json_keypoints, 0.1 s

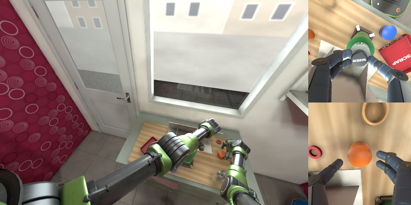R 575 -541 83, -1 0 -100, -99 16 1, 70, tips 0 -44 145, 12 43 147, -12 43 147. L 516 -236 254, 1 -5 -100, -16 99 -5, 31, tips 0 25 145, 12 -24 146, -12 -23 146. Base. Camera 119 3 1003, 75 6 -66, 8 -100 0
{"right": {"points": [575.6, -540.8, 202.7, 619.2, -547.8, 82.3, 530.1, -533.3, 83.1], "thumb": [0.0, -44.4, 145.2], "index": [11.5, 42.9, 146.6], "middle": [-11.5, 43.0, 146.6]}, "left": {"points": [514.9, -229.9, 373.5, 511.7, -210.9, 252.3, 520.0, -261.5, 255.0], "thumb": [0.0, 25.0, 145.1], "index": [11.5, -23.6, 146.3], "middle": [-11.5, -23.4, 146.1]}, "base": [0.0, 0.0, 0.000]}

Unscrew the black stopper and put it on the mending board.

{"right": {"points": [575.7, -540.9, 202.7, 619.7, -547.9, 82.4, 529.8, -533.4, 83.1], "thumb": [0.0, -45.1, 145.2], "index": [11.5, 43.7, 146.6], "middle": [-11.5, 43.3, 146.6]}, "left": {"points": [517.7, -230.4, 373.0, 520.5, -206.6, 251.6, 512.9, -266.5, 254.7], "thumb": [0.0, 30.4, 145.1], "index": [11.5, -29.1, 146.3], "middle": [-11.5, -28.4, 146.1]}, "base": [0.0, 0.2, 0.000]}
